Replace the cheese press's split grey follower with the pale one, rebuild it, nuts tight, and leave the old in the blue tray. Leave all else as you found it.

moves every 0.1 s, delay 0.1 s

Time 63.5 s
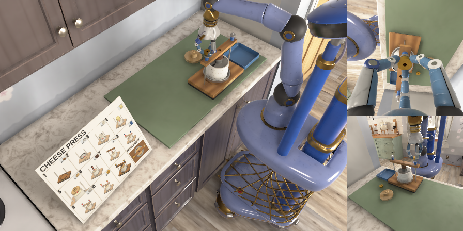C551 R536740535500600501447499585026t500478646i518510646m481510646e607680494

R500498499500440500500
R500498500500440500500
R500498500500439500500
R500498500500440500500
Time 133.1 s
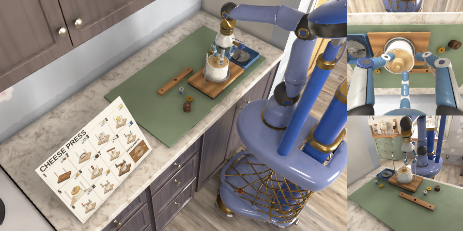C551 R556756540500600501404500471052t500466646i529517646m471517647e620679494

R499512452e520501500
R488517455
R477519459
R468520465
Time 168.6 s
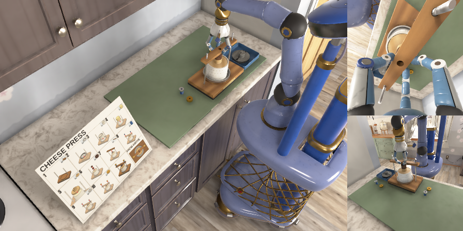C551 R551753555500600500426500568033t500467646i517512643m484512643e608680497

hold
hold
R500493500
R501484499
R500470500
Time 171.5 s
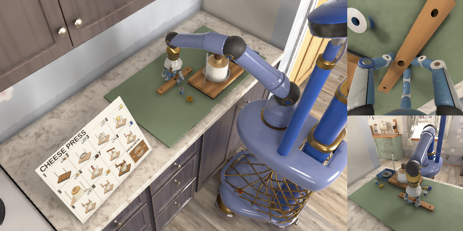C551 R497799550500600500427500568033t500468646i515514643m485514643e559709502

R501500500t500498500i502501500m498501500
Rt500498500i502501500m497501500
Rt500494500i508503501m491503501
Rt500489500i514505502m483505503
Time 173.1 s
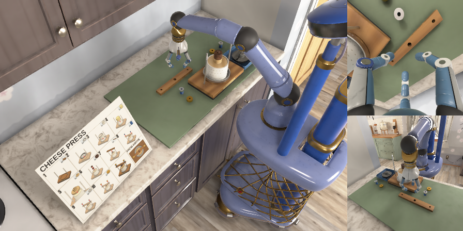C551 R505770552500600500411500546051t500465647i529516646m471517646e569699503

R539462510500480500500t500499500i502502501m498501501
R545466509500480499500t500497501
R549472507500480499500
R552477503500480499500
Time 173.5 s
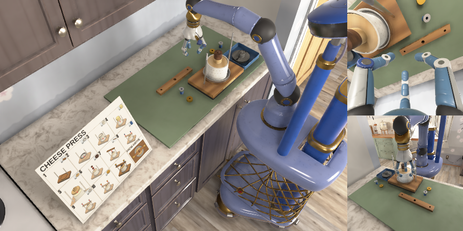C551 R522755556499600501402499518051t500466647i528517647m471517647e583689503

R555481499500480499500i501500500
R553485495500479499500
R548490492499479499500
R536497493499483498500
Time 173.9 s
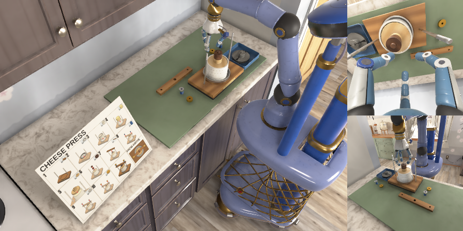C551 R544747555498600501401499487052t500466647i529517647m471517647e603681499

R521503496500487498500
R509505498500492499500
R503503499
R502501500500499499500
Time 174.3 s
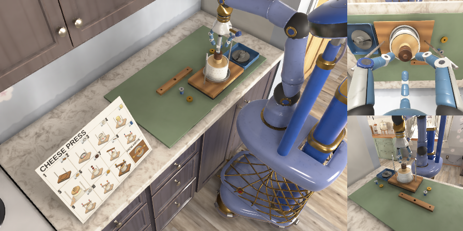C551 R553748553499600500404499471052t500466647i529517647m471517647e612679497

hold
hold
R499505501
R499512501
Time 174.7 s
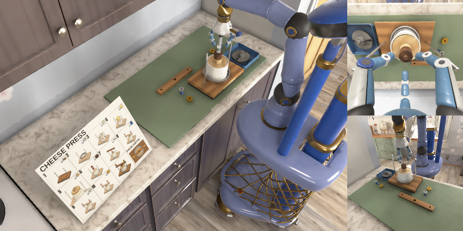C551 R553748554500600500404500471052t500466647i529517647m471517647e612679497

R499520501
R499526501
R500529500
R500528500
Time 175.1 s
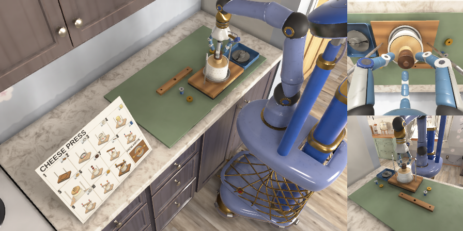C551 R552757554500600500404500471052t500466647i529517647m471517647e610680498

R500522500
R500515500
R501508500
hold
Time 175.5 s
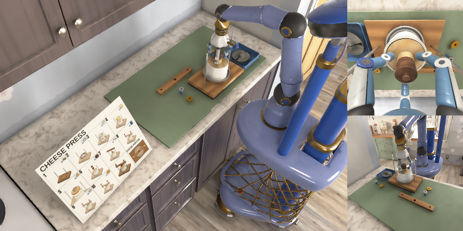C551 R552766554501600500404501471052t500466647i529517647m471517647e608680498

hold
Rt500503500i497498500m503498500
Rt500505500i495497500m505497500
Rt500505500
Rt500505500i495497500m505497500
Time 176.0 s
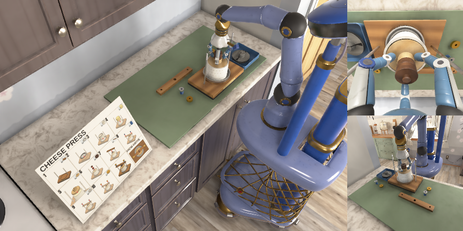C551 R553766554500600500404500471045t500469647i526515647m474515647e608680498

Rt500505500i495497500m505497500
Rt500505500i499500500m505497500
Rt500505500m505497500
Rt500504498i493496497m506497497
Rt500509496i485491494m512493494
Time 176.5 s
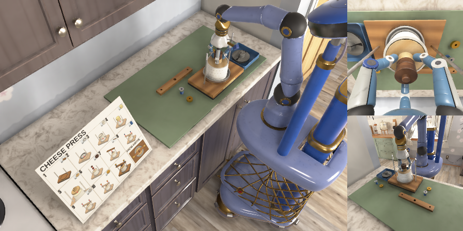C551 R553766554500600500404500471037t500474647i525514647m478513648e608680498

Rt500511495i482489492m515491492
Ri483491493
hold
Ri484492493
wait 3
R501499499
R502499499
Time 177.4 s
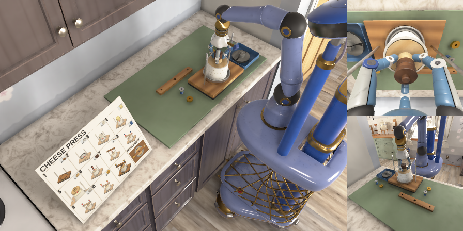C551 R553766554500600500404500471035t500475646i523513647m479512646e608680498

hold
R502500499
hold
R501499499
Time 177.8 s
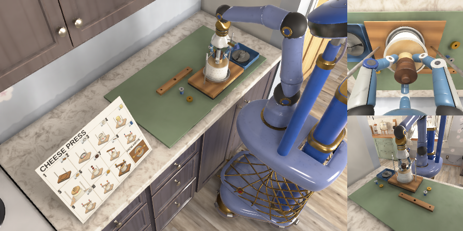C551 R553766554500600500404500471035t500475646i523513647m479512646e609680498

Rt500508497i488493495m512495495
Rt500503499i496498499m504498499
Rt500499500i501500500m499500500
Rt500499500i501501500m499500500
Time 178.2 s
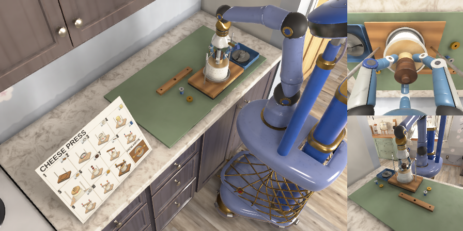C551 R553766553500600500404500471036t500474646i523513647m478512647e609680498

Rt500498500i501501500m499501500
Rt500498500i502501500m498501500
Rt500495500i504503500m494503500
Rt500494500i505503500m494504500
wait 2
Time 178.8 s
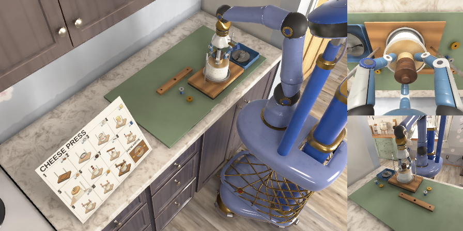C551 R553766553500600500404500471047t500469647i528516647m472515647e609680498

hold
hold
R500498500
R500494500
R500489500
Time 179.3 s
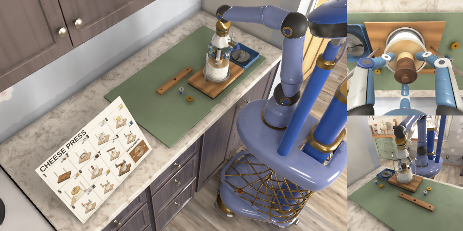C551 R553766553500600500404500471052t500466647i530517647m470517647e609680498

R500481500
R500474500
R500472500
R499475500
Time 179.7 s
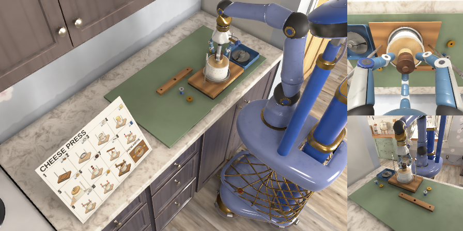C551 R553758553500600501404500471052t500466647i530517647m470517647e611679497

R499480500
R499485500
R500490500
R500495501
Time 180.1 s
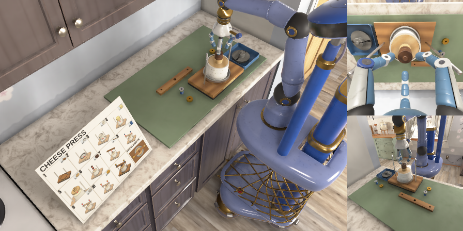C551 R553749553500600500404500471052t500466647i530517647m470517647e612679497

hold
R500499500
hold
hold
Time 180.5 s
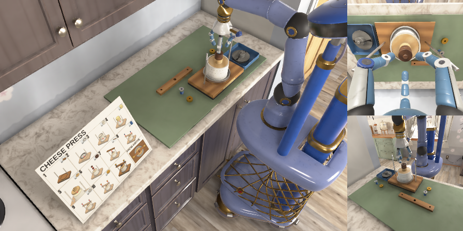C551 R553748553500600500404500471052t500466647i530517647m470517647e612679497

R499494500t500497500i502501500m498501500
R497489501t500494500i505503500m495503500
R489490504500504500500
R478495507500509500500
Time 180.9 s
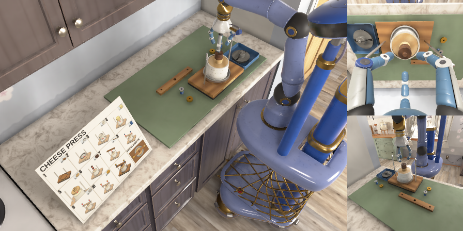C551 R552745554500600500404500471059t500462647i532519647m468519647e612679497

R466506505500514500500e468507506
R458518502500518500500
R454525498500520501500
R454529496500520501500
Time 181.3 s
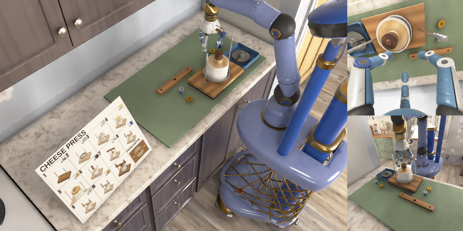C551 R537749555501600500400501493064t500460647i535520647m465520647e599682500

R455531494500520501500
R456533493500520501500
R457534493501520501500
R457534493501520501500
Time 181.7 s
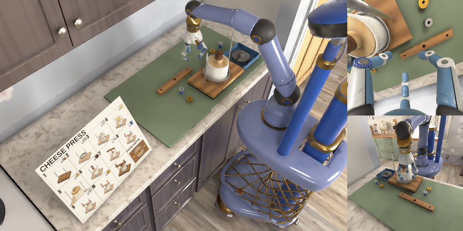C551 R518763553501600500403501523064t500460647i535520647m465520647e583689502

R458536494500520501500
R461538495500520501500
R470540496500521501500
R481539497500520501500
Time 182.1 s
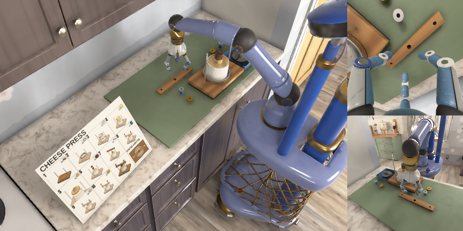C551 R501779551501600500414501551064t500460647i535520647m465520647e567701503

R491529499500515502500e487512496
R498518501501511501500
R501509500501506501500
R501504500
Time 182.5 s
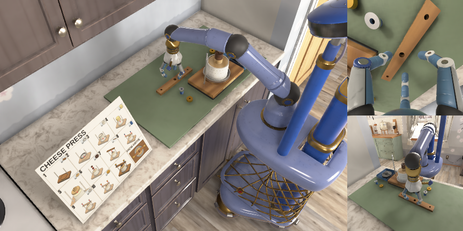C551 R497790550501600500426500567064t500460647i535520647m465520647e560707502

R500501500
R500500500500500500500
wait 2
R500503500
R500507500
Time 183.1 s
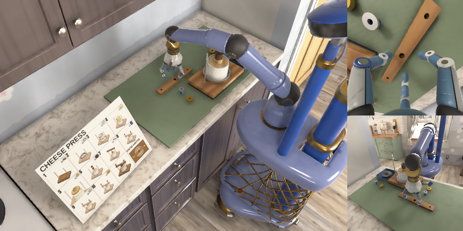C551 R497790550500600500427500568064t500460647i535520647m465520647e560707502

R500514501500501500500
R500518501t500502500i498499499m502499499
R500516500t500504499i494497498m506497498
R500510500t500502500i498499500m502499500
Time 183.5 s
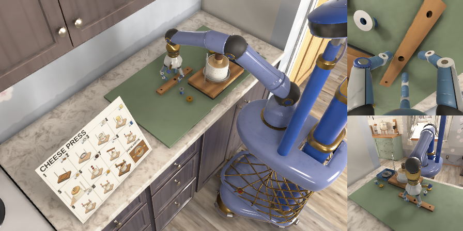C551 R497796550500600500427500569063t500461647i534520647m466520647e559709502

R500504500t500504499i495497499m505497499
R500501500t500499501i501500501m499501501
Rt500499500
Rt500504501i497498501m503498501
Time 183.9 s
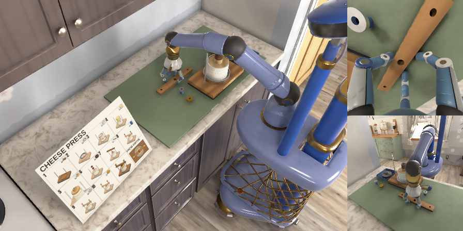C551 R497799550500600500427500568056t500464646i530518646m470518646e558709503

Rt500511500i491495500m509494500
Rt500503499i496498499m504497499
Rt500504498i493496497m507496497
R500500500t500508496i490493495m510493495
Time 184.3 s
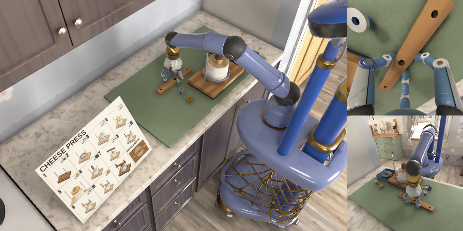C551 R497799550500600500427500568046t500468647i526516647m474515647e558709503

Rt500511496i489492495m511493495
Rt500514496i491492496m510492496
Ri495492498m506493498
Rt500514496i498492499m502492499
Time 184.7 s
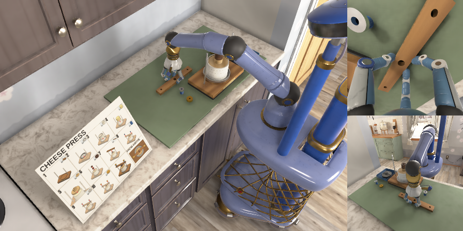C551 R497799550500600500427500568035t500469646i518513643m482514643e558709503

Rt500513496m501491499
hold
R500496500i498490498m501490498
R500489500
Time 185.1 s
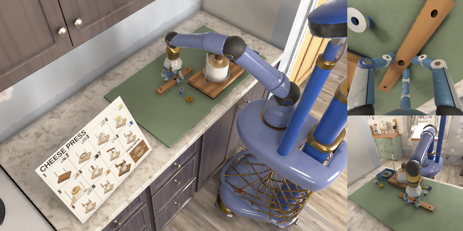C551 R497799550500600500427500568035t500468646i518513644m482513644e558709502

R501477500
R502464500i500490498m500491498
R505454500
R507448501499500500500
